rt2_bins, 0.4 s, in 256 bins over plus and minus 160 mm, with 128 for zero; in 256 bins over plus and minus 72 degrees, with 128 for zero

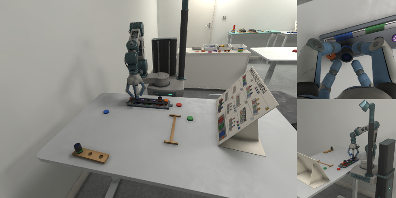R 328 -134 75, 0 0 -100, 87 50 0, 41, tips 0 -29 157, 30 0 158, 0 30 157, -30 0 157. Base. Camera 1165 189 568, -82 -23 -52, -23 97 -7

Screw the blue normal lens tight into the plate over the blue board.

0 128 128 128 128 128 209 191 128 128 128 128 128 128 128 128 128 128 128 128 128 128 128
